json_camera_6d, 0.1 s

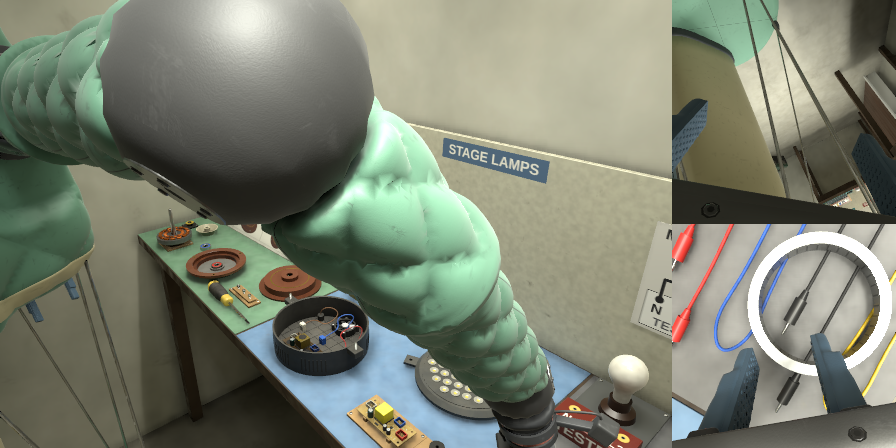R 288 368 640, 36 88 32, -18 41 -90, 41. L -729 214 1247, 50 86 -13, 85 -51 -13, 110. Base. Camera 679, -2 -91 -41
{"right": {"position": [0.288, 0.368, 0.640], "rotation": [0.915, -0.263, -0.305, -0.182, 0.406, -0.896], "gripper": 0.041}, "left": {"position": [-0.729, 0.214, 1.247], "rotation": [0.175, 0.044, 0.984, 0.848, -0.514, -0.128], "gripper": 0.110}, "base": [0.000, 0.000, 0.000]}

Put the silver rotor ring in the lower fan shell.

{"right": {"position": [0.291, 0.398, 0.596], "rotation": [0.897, -0.229, -0.377, -0.266, 0.400, -0.877], "gripper": 0.041}, "left": {"position": [-0.729, 0.214, 1.247], "rotation": [0.175, 0.045, 0.984, 0.848, -0.514, -0.127], "gripper": 0.110}, "base": [0.000, 0.000, 0.000]}
